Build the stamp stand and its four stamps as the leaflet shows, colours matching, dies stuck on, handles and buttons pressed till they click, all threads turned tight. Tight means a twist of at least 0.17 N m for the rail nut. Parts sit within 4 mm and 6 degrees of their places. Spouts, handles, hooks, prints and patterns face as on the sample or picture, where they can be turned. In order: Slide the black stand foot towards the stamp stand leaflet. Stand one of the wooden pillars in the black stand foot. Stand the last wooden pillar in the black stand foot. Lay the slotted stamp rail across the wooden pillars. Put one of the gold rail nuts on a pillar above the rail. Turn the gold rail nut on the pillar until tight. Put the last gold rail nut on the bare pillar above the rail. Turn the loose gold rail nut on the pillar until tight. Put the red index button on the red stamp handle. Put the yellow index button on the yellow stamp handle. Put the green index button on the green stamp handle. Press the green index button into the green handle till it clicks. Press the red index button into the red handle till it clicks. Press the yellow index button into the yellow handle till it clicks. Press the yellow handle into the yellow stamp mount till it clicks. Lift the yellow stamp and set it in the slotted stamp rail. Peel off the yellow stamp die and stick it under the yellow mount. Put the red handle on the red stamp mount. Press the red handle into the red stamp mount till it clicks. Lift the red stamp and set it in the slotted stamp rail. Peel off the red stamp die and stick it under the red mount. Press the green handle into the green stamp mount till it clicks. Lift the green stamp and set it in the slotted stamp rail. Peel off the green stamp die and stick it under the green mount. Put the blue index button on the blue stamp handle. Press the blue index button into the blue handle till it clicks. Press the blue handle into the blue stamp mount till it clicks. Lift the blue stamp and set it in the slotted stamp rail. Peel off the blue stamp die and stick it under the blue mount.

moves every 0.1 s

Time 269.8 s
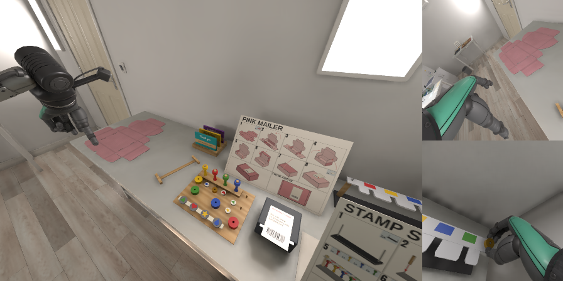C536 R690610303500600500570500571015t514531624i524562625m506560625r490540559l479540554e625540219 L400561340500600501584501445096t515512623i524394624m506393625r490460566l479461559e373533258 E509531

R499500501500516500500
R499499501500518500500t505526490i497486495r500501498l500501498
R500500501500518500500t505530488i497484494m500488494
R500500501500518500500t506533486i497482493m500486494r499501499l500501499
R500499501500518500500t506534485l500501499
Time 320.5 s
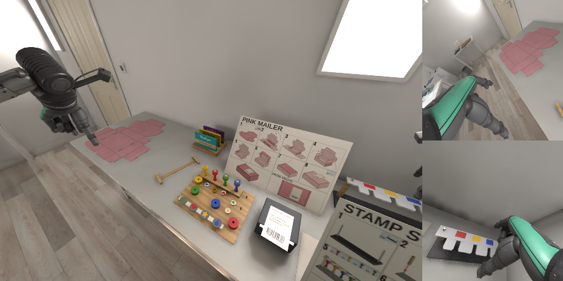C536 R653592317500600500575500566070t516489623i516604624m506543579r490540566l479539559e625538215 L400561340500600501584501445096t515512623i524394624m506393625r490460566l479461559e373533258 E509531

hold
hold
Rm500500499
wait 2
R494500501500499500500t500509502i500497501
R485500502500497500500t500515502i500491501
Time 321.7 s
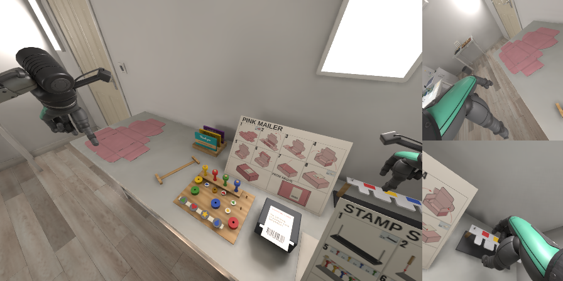C536 R628591322501600501562499578032t515515625i515581626m506543574r490540566l479539559e625538216 L400561340500600501584501445096t515512623i524394624m506393625r490460566l479461559e373533258 E509531

R446500509500489501500t500510500i500489500
R446500507500489501500t500498500i500499500
R446499507500489500500t501513497i501485497m500500498r500500498l500500499
R446500507500489500500t500501500i499497500m500501500r501500500l500500501
R445500507500489500500t500503500i499497500r500500501l500500501e498499523
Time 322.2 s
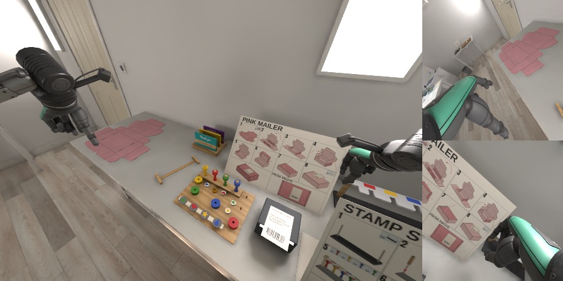C536 R600592326500600501545499589017t515524624i515569625m506544574r490540566l479539560e625539224 L400561340500600501584501445096t515512623i524394624m506393625r490460566l479461559e373533258 E509531

R445500506499489500500t501516496i502485496m500500499r500500499l500500499
R446500507500489500500t500500501i500499500m500500501r499500500l500500499
R446502508500488500500i499504501m500500501
R446502509500488499500t499491502r500500501l501500501
R446503510500487497500
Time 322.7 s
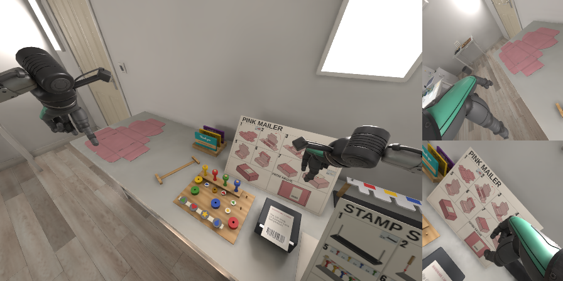C536 R571592330502600501526499597017t515524625i515569625m506544575r490540566l479539560e622540239 L400561340500600501584501445096t515512623i524394624m506393625r490460566l479461559e373533258 E509531

R446505510500487496500e485500539
R447506512500486496500e482498540
R447506513501486495500
R447507513501486495500
R446506513501485495500
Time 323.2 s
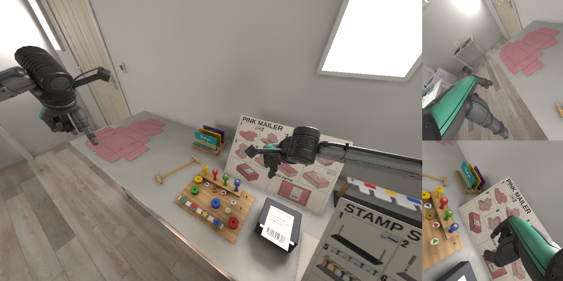C536 R544595336511599503500497600017t515524625i515569625m506544575r490540566l479539560e611540260 L400561340500600501584501445096t515512623i524394624m506393625r490460566l479461559e373533258 E509531

R447507512500485494500
R447507512501486494500e465501535
R447507513501486495500e463500532
R447507513501486495500e462500529
R449509512501486495500
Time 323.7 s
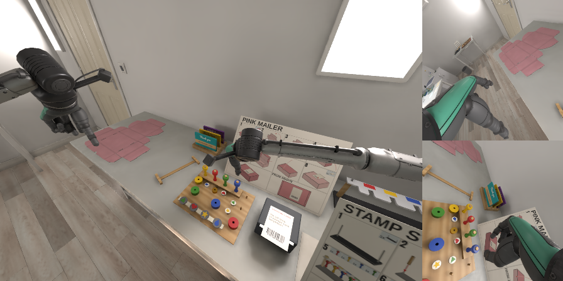C536 R516600344521598507474498597017t515524625i515569625m506544575r490540566l479539560e592542278 L400562340500600501584501445096t515512623i524394624m506393625r490460566l479461559e373533258 E509531

R453511511501487495500
R463518509501490496500
R473525506501492497500
R484533504
R493538502500498500500e489516502
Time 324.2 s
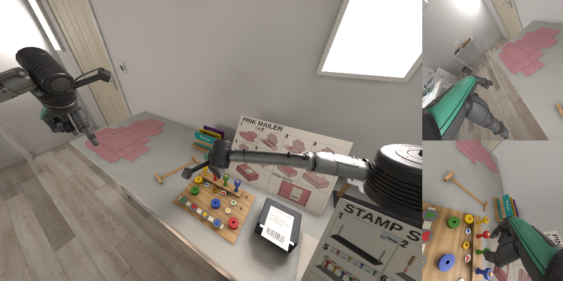C536 R501612347525596511460500592018t515524625i515569625m506544575r490540566l479539560e577547286 L400561340500600501584501445096t515512623i524394624m506393625r490460566l479461559e373533258 E509531

R498539500e493516500
R500535500e494516499
R500526500e496513498
R500516500
R500508499
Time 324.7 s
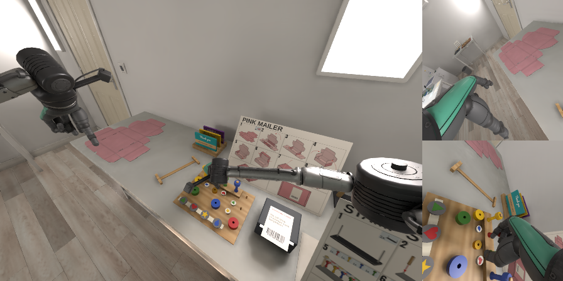C536 R501626348525596511460500592018t515524625i515569625m506544575r490540566l479539560e573554285 L400562340500600501584501445096t515512623i524394624m506393625r490460566l479461559e373533258 E509531

hold
hold
hold
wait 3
Re497487504
Re494475507
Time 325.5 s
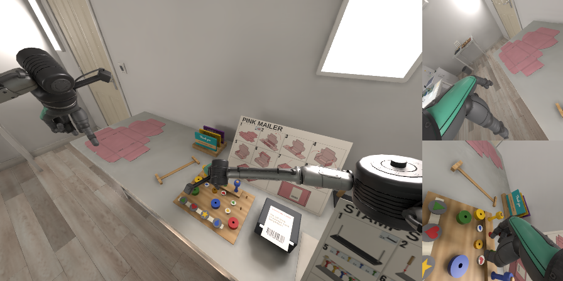C536 R501627348525596511460499592018t515524625i515569625m506544575r490540566l479539560e573553286 L400562340500600501584501445096t515512623i524394624m506393625r490460566l479461559e373533258 E509531

R499499500e490468508
R499500499e488468507
Re485469506
Re490478503
hold
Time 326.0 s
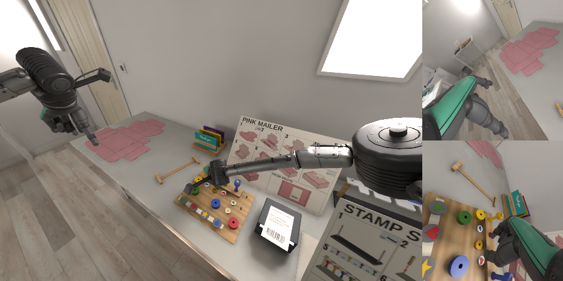C536 R501626348525596512460499592018t515524625i515569625m506544575r490540566l479539560e567538289 L400562340500600501584501445096t515512623i524394624m506393625r490460566l479461559e373533258 E509531

hold
hold
R501505500
R500510500499499499500e500511500
R500517500e501520499
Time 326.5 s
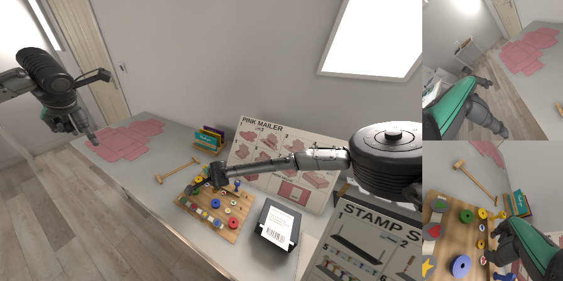C536 R501629348526596511459500591018t515524625i515569625m506544575r490540566l479539560e567539289 L400561340500600501584501445096t515512623i524394624m506393625r490460566l479461559e373533258 E509531

R500521501500500499500e500526498
R500519501500500499500e501523497
R500514500e500517498
R501509500
R500506500
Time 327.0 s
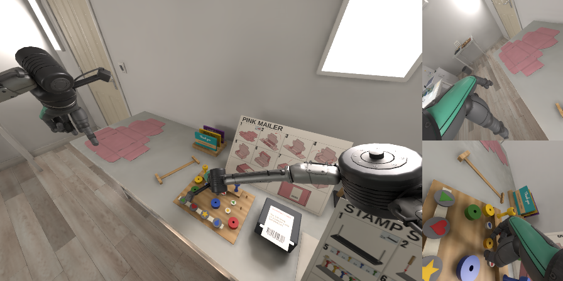C536 R501637348527596511459501591018t515524625i515569625m506544575r490540566l479539560e567549288 L400561340500600501584501445096t515512623i524394624m506393625r490460566l479461559e373533258 E509531

R500503500
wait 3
R500500499i500501501
hold
R500500500i501502500
hold
Ri500502500
Rt500504500i499498500
Rt500506500i499496500
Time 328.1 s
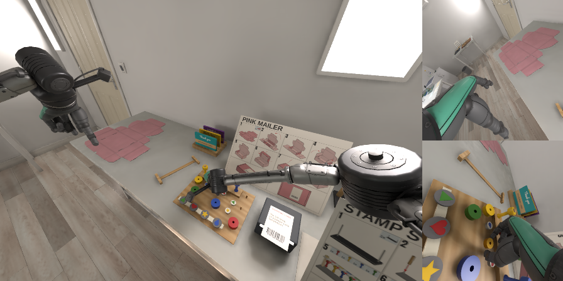C536 R501637348527596511459501591017t515524625i515569625m506544574r490540566l479539560e567549288 L400561340500600501584501445096t515512623i524394624m506393625r490460566l479461559e373533258 E509531

Rt500506500i500495500
Rt500505500i500494500
Rt501505500i501494500
Rt500501500i501493500
Rt501503499i501494499
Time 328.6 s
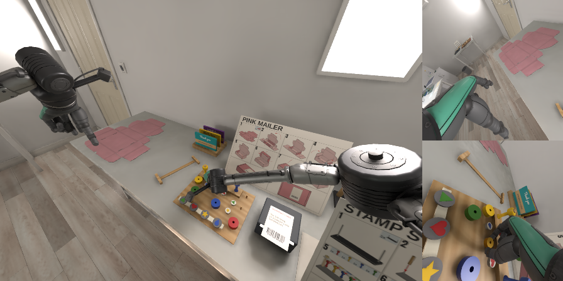C536 R501637348526596511459501591010t515530625i515566627m506544574r490540566l479539560e567549288 L400561340500600501584501445096t515512623i524394624m506393625r490460566l479461559e373533258 E509531

Rt501508497i502490497m500500498r500500498l500500498
Rt501513496i502487496m500500497r500500497l500500497
Rm500500497r500500497
Ri502487496m500500497r500500497l501500497
Rm500500497r500500497
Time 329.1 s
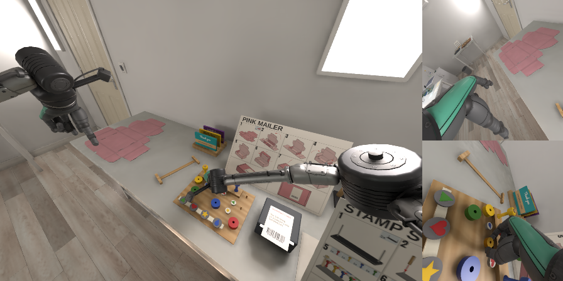C536 R501637348526596511459501591008t515531624i515565626m506544570r490540562l479539556e567549288 L400561340500600501584501445096t515512623i524394624m506393625r490460566l479461559e373533258 E509531

Rm500500497r500500497l501501498
Rm500500497r500500497l500500498
hold
Rt501509498i501490498m500500498l500500499
Rt500503499i500497499m500500501r500500501
Rt500499500i500501500l500500501
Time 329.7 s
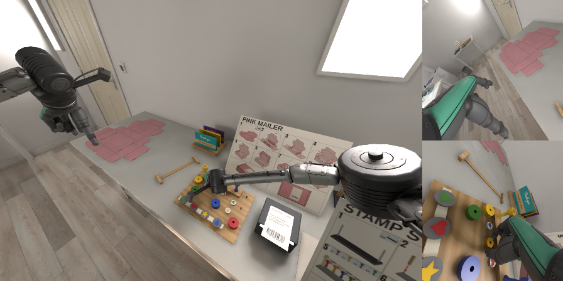C536 R501637348526596511459501591009t515530624i515565626m506544567r490540560l479540553e567549288 L400561340500600501584501445096t515512623i524394624m506393625r490460566l479461559e373533258 E509531

Rt500499500i500501500
Rt500498500i500502500
Rt500498500i500503500
Rt500495500i500506500m500500501r500500501l501500501
Rt500495500i500507500m500499503r500500502l501500502
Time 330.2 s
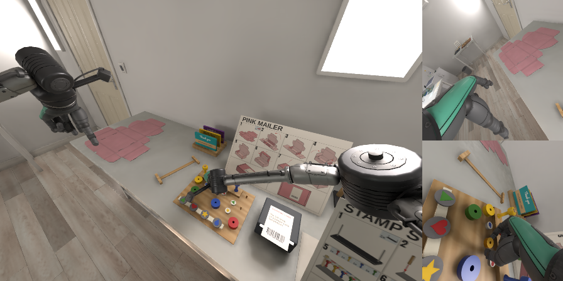C536 R501637348527596511459501591015t515526624i515568625m506544569r490540561l479539555e567549288 L400561340500600501584501445096t515512623i524394624m506393625r490460566l479461559e373533258 E509531

Ri500507500m500499504l500500504
Rr500500502
Ri500504500m500500502r500500502
Rm500501502r500500502l500500501
Ri499502500r500500502
Rm500500501l501500501
Ri499500501r500501501
Ri500498501
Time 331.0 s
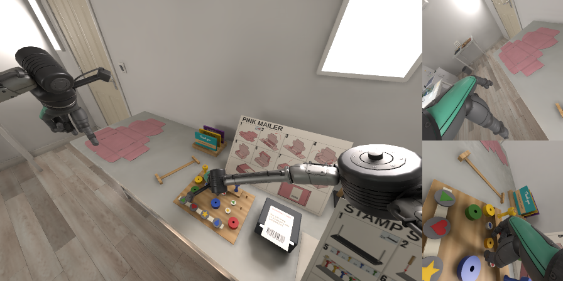C536 R501637348527596511459501591020t514523624i515573625m506543574r490540565l479539559e567549288 L400561340500600501584501445096t515512623i524394624m506393625r490460566l479461559e373533258 E509531

R500495500t501503500i501498500
R501489500t501509498i501492498m500500497r500500498l500500498
R500478500t501512498i501489498r500500497
R499471499i501491498m500500497l500500497
R499473499t499493501i499504501m500500502r499500502l500500502
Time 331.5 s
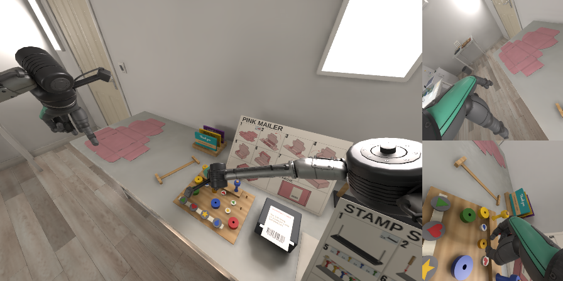C536 R501629348526596511459501591004t516534623i516563624m506543571r491540563l479539557e569545288 L400561340500600501584501445096t515512623i524394624m506393625r490460566l479461559e373533258 E509531

R500481500t499490502r499500502l500500502e503487500
R500493500r500500502
R500503500m500500501r500500501
hold
hold
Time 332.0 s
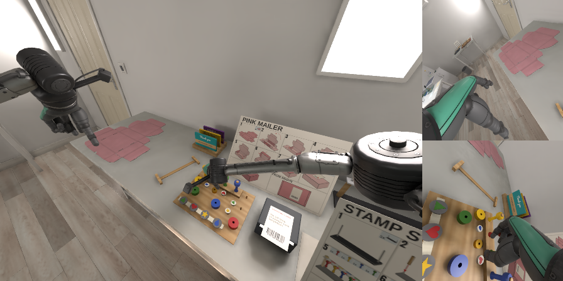C536 R501626348527596510459501591017t515524625i515570625m507543574r490540566l479539559e569543288 L400562340500600501584501445096t515512623i524394624m506393625r490460566l479461559e373533258 E509531

hold
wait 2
R500504500
R499509500
R499516500
R499520500
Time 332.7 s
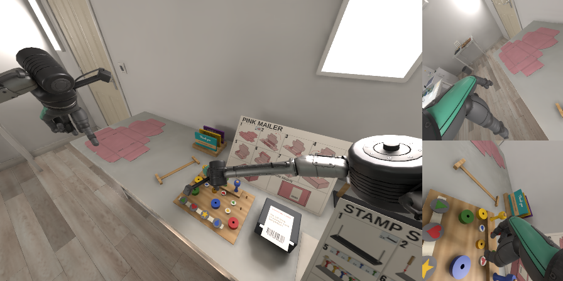C536 R500630348527596510459501591017t514524625i515570625m507543574r490540566l479539559e568546288 L400562340500600501584501445096t515512623i524394624m506393625r490460566l479461559e373533258 E509531

R499520500501501500500
R500516500
R500512500
R500508500
R500504499
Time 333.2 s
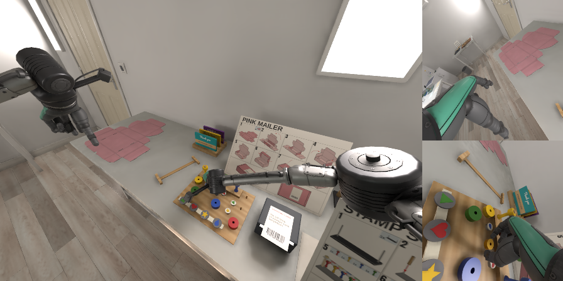C536 R500637348527596511460501592018t514524625i515570625m507543574r490540566l479539559e566551288 L400562340500600501584501445096t515512623i524394624m506393625r490460566l479461559e373533258 E509531

Re499498501
Rt501500500
hold
Rt501504500i500497500
Rt501506500i500495500
hold
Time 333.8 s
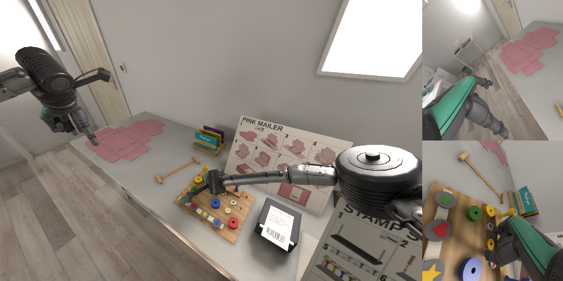C536 R500637348527596511460500592016t514525625i515569625m507543574r490540566l479539559e566550288 L400561340500600501584501445096t515512623i524394624m506393625r490460566l479461559e373533258 E509531

Rt501507500i501494500
Rt501507499i501495500
Rt501508499i500494500
Rt501502500i500496500
R501502500t501506498i501495498
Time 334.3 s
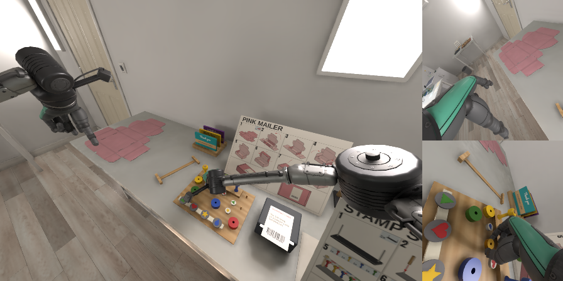C536 R500637348527596511460500592010t514529625i515564626m507543574r490540566l479539559e566550288 L400561340500600501584501445096t515512623i524394624m506393625r490460566l479461559e373533258 E509531

Rt501511497i501491497m500500498r500500498l500500498
Rt502514496i502488496m500500497r500500497
Rm500500497r500500497l501500497
Rm500500497r500500497
Rm500500497r500500497l501501498
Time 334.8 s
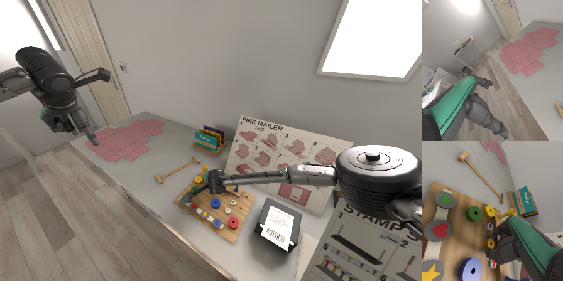C536 R500637348527596511460500592008t514530624i515564625m507543570r490540562l479540556e566550288 L400561340500600501584501445096t515512623i524394624m506393625r490460566l479461559e373533258 E509531

Rm500500497r500500497l500500498
hold
Rt501509498i501491498m500500498l500500499
Rt500503499i500497499m500500501r500501500
Rt500499500i500501500r500500501l500500501
Rt500499500
Rt500498500i500502500
Rt500497500i500503500
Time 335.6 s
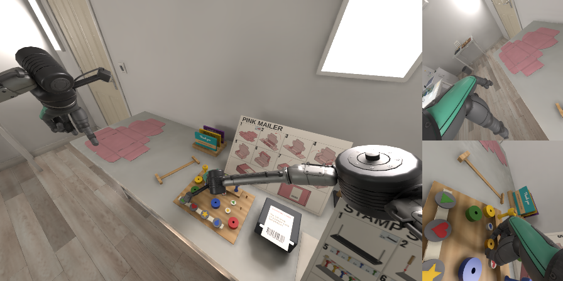C536 R500637348527596511460500592011t514528624i515565625m507543569r490540561l478540555e566550288 L400561340500600501584501445096t515512623i524394624m506393625r490460566l479461559e373533258 E509531

Rt501494500i500507500m500500501r500500501l501500501
Rt501493500i500508500m500500502r500500502l501500502
Ri500508501m500499503r500501503l501499502
Rt502494500i500507501m499499503r500501503l500499502
Rm499500503r500500502l500500502
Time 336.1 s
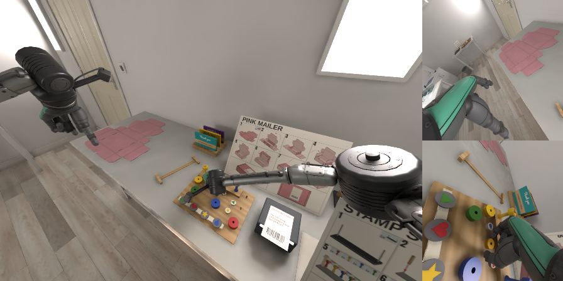C536 R500637348527596511460500592020t515522624i516570625m506542572r490540564l479539558e566550288 L400561340500600501584501445096t515512623i524394624m506393625r490460566l479461559e373533258 E509531

Ri499506501r500500502l500500502
Rt500502500i499501500
Rt500508499i500495499m500501499r499500500l500500499
Rt501512498i501491498m500500497r500500497l501500497
Rt501512498i501490498
R500496500t501508499i501492499m500500497r500500497l501501497
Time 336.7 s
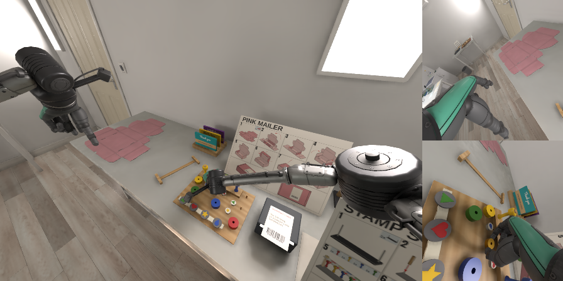C536 R500637348527596511460500592009t515529623i516565624m506543570r490540563l479539556e566550288 L400561340500600501584501445096t515512623i524394624m506393625r490460566l479461559e373533258 E509531

R500489500i501494499m500500497r500500497
R500478500t500503500i500497500m500500497l500500498
R500470500t500499500i499500500m500500497r500500497l500500498
R499472500m500501498r500501498l500501499e504482501
R499480500t500501500i500498500m500501500r499502499
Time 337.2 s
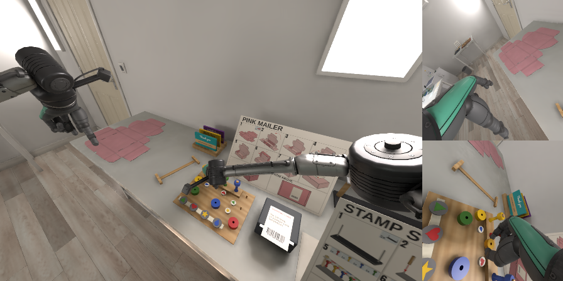C536 R500626348527596511460500592011t515528623i515565624m506544566r490541559l479540553e568544289 L400561340500600501584501445096t515512623i524394624m506393625r490460566l479461559e373533258 E509531

R500493499i500499500m500501502r499501501l500500501
R500503499t500501500r500500502
R500505500m500500503r500500502l500499502
Ri500499500r500500502
Rt500500501i500500501m500500503r500500502l501500502
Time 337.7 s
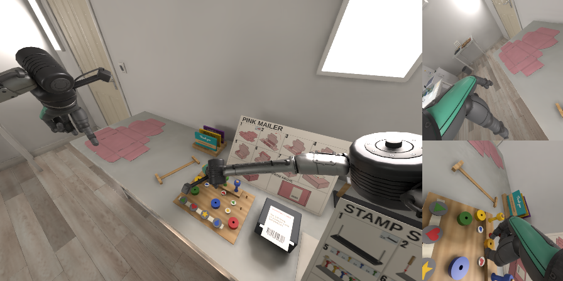C536 R500626348527596511460501592011t515529624i515566625m506544569r490541562l478540556e568544289 L400561340500600501584501445096t515512623i524394624m506393625r490460566l479461559e373533258 E509531

hold
Rt500496500i500504500m500500502r500500502l500500502
Rt500495500m500500502r500500502
Rt500496500m500500502r500500502l500500502
Rm500500502r500500502
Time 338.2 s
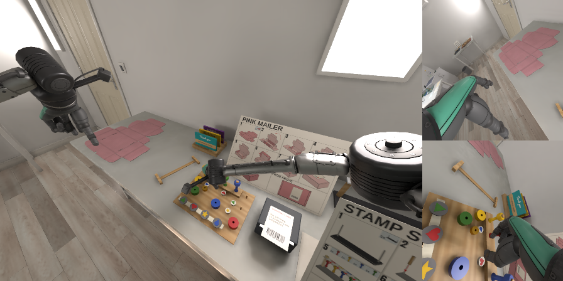C536 R500626348527596511460501592017t515524624i515570625m506544573r490541565l478540559e568544289 L400561340500600501584501445096t515512623i524394624m506393625r490460566l479461559e373533258 E509531

Rm500500502
Rt500503500i500498500r500499501l500499501
R500500500500502501500t500505500i500496500
R500500500500504502500t500505500i500496500
R500500501500507502500t500504500i500496500
R500501501500510503500t500504500i500496500
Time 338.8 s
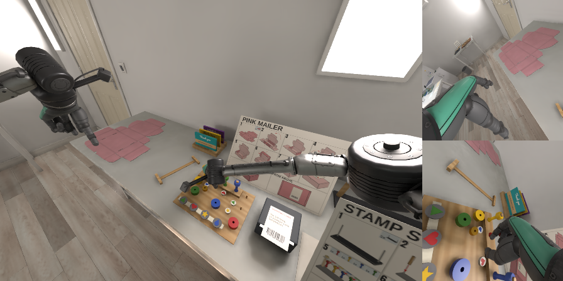C536 R499626348525596509467500594009t515530624i515565625m506544574r490540566l478539560e568544289 L400561340500600501584501445096t515512623i524394624m506393625r490460566l479461559e373533258 E509531

R499501501500511504500t500504500i500495500l501500500
R499501501500511504500t500504500i500495500
R499501501500511503500t500504500i501495500
R499501501500511503500t500504500i501495500
R499500501500511504500t500504500i501495500e495502501
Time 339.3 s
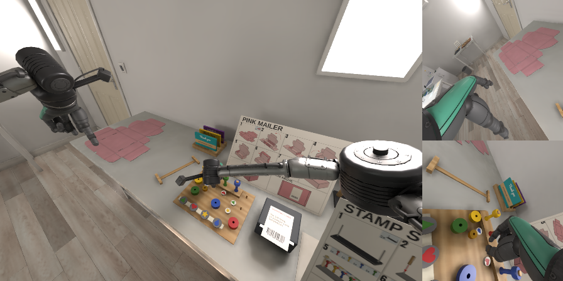C536 R499627348520598505487498599000t515536624i516557626m506544574r490540566l479539560e566548289 L400561340500600501584501445096t515512623i524394624m506393625r490460566l479461559e373533258 E509531

R500500501500511504500t500504500i500495500
R500501501500511504500t499504500i500495500
R500501500500511503500t499504500i500495500
R499501500500511503500t500503500
R499501501500511503500t501505498i501493498m500500499r500500499l500500499
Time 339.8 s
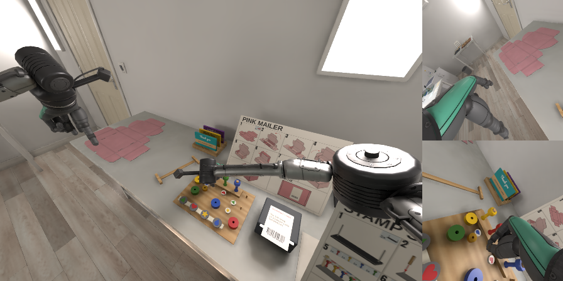C536 R498628348514599502507497600000t515539625i517551626m506544574r490540566l479539560e563549289 L400561340500600501584501445096t515512623i524394624m506393625r490460566l479461559e373533258 E509531

R500501501500511504500t501506498m500500497r500500497l500500498
R500501501500511504500l500500497
R500501501500511504500m500500497r500500497
R499501500500511504500m500500497r500501498l500501498e494501500
R499501500500511503500r500501498
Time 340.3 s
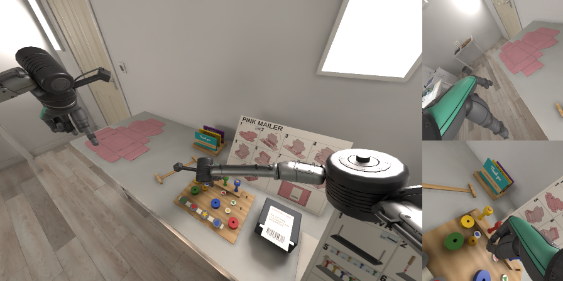C536 R498629349507600500527499596000t515540625i517551625m506544569r490541562l479539556e561552289 L400561340500600501584501445096t515512623i524394624m506393625r490460566l479461559e373534258 E509531

R500500501500511503500l500501499
R500501500500511503500
R500501501500510503500t500505498
R500501501500508503500i501496498
R500500500500505502500
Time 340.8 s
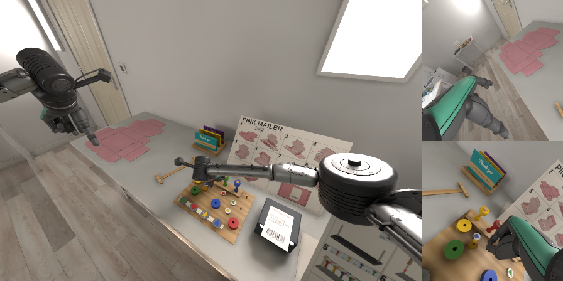C536 R497629349501600499543500590000t515539624i517550625m506544569r490541561l478540555e559554288 L400562340500600501584501445096t515512623i524394624m506393625r490460566l479461559e373533258 E509531

Rt501504498i501498499
Rt500504499i500501500m500500501r500500501l501500501
R500500500t500505499i500501500m500500502
Ri500500499
Rt500505499i500501500r500500501
Rt500504498i500502500m500500501r500500501l500499501
Rt500504499m500500501r500500502l500499502
Rm500500502
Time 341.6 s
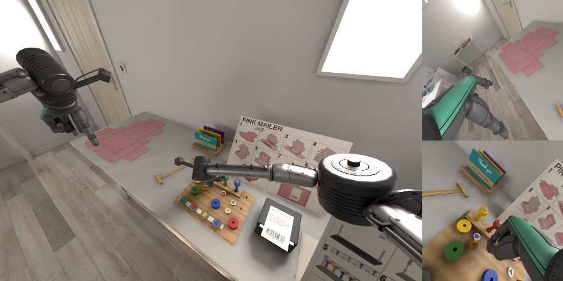C536 R497629349501600499544500590000t515538625i518550625m506544571r490541564l479539558e558554289 L400562340500600501584501445096t515512623i524394624m506393625r490460566l479461559e373533258 E509531

Rt500505499i500501500m500500501
R499502500t500504499
R497505500i500502500
R496507500t500503499
R495508500m500500501
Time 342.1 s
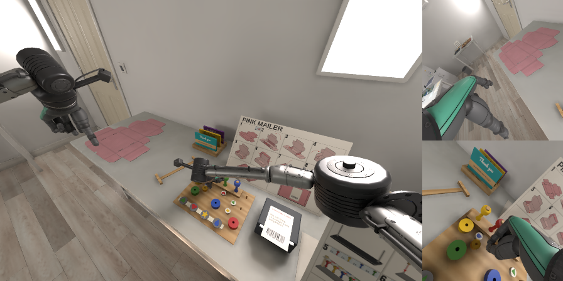C536 R496631349501600499544500590000t514538625i518550625m506544572r490541564l479539558e557556288 L400562340500600501584501445096t515512623i524394624m506393625r490460566l479461559e373533258 E509531

R494507499
R493505499
R493502500
R493501501
R493502500e494507498
